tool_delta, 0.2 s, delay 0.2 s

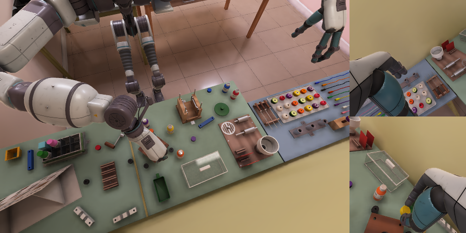R -69 646 137, 0 100 -1, 65 -1 -76, 8, tips 21 38 153, 23 78 155, 9 55 79. L 525 442 520, 0 100 0, -27 0 96, 119, tips 22 14 152, 30 -130 154, 6 -130 154. Base. Camera 767, 0 91 42, 100 0 0

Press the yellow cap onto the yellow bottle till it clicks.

R582453503501501464492t501509498i501491498m500500500 L500500500 B500500500
